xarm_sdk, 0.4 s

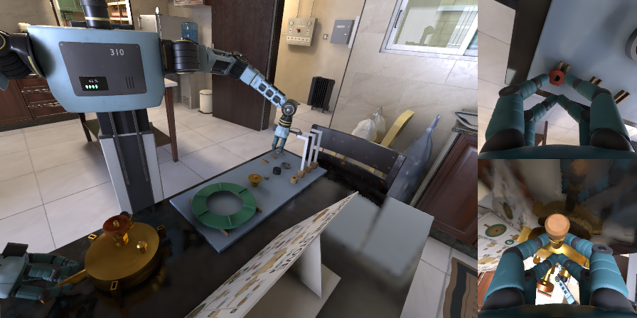R 494 -131 818, -5 78 -63, -88 -33 -34, 14, tips 18 -16 130, 19 14 130, -19 5 131, -19 -5 131. L 83 674 794, -8 -8 -99, 71 -70 0, 20, tips 18 17 130, 19 -19 131, -19 -7 130, -19 6 130. Base. Camera 892 78 1302, -78 37 -51, 40 92 5
right.set_servo_cartesian([494.2, -130.9, 818.4, -151.7, 44.4, -48.6])
right.set_gripper_position(110)
right.move_thumb(18.3, -16.2, 130.3)
right.move_index(18.6, 14.5, 130.3)
right.move_middle(-18.6, 5.5, 130.5)
right.move_ring(-18.6, -4.8, 130.5)
left.set_servo_cartesian([82.8, 674.3, 793.7, -179.9, 6.4, 45.4])
left.set_gripper_position(150)
left.move_thumb(18.5, 16.5, 130.5)
left.move_index(18.6, -19.4, 131.1)
left.move_middle(-18.6, -6.5, 130.3)
left.move_ring(-18.6, 6.1, 130.3)
base.move(0.0, 0.0, 0.0)

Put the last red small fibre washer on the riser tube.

right.set_servo_cartesian([493.8, -130.6, 818.7, -151.7, 44.5, -48.5])
right.set_gripper_position(0)
right.move_thumb(18.0, -3.2, 125.3)
right.move_index(20.6, -6.5, 120.3)
right.move_middle(-18.6, -15.9, 118.6)
right.move_ring(-18.6, 16.6, 118.6)
left.set_servo_cartesian([102.1, 649.4, 835.3, -179.9, 6.4, 46.4])
left.set_gripper_position(36)
left.move_thumb(18.5, 13.0, 129.5)
left.move_index(18.6, -13.1, 129.4)
left.move_middle(-18.6, -1.5, 128.3)
left.move_ring(-18.6, 1.0, 128.3)
base.move(-0.1, -0.1, 0.0)
